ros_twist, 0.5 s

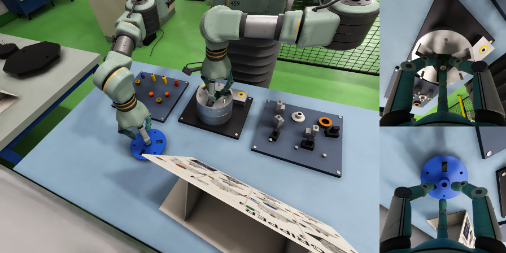R 678 -177 61, 0 0 -100, -49 87 0, 39, tips 0 -28 147, 24 14 147, -24 14 147. L 455 -1 103, -1 -2 -100, -42 -91 2, 30, tips 0 23 146, 20 -12 146, -20 -11 146. Base. Camera 937 171 590, -52 -32 -79, -41 91 -10

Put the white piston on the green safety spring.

right_twist: {linear: {x: 0.000, y: 0.000, z: 0.000}, angular: {x: 0.00, y: 0.00, z: 0.00}}
right_gripper: {position: 0.040}
right_thumb: {thumb_x: 0.000, thumb_y: 0.000, thumb_z: 0.000}
right_index: {index_x: 0.000, index_y: 0.000, index_z: 0.000}
right_middle: {middle_x: 0.000, middle_y: 0.000, middle_z: 0.000}
left_twist: {linear: {x: -0.043, y: 0.182, z: 0.024}, angular: {x: 0.01, y: 0.00, z: 0.00}}
left_gripper: {position: 0.030}
left_thumb: {thumb_x: 0.000, thumb_y: 0.000, thumb_z: 0.000}
left_index: {index_x: 0.000, index_y: 0.000, index_z: 0.000}
left_middle: {middle_x: 0.000, middle_y: 0.000, middle_z: 0.000}
cmd_vel: {linear: {x: 0.000, y: 0.000}, angular: {z: 0.000}}
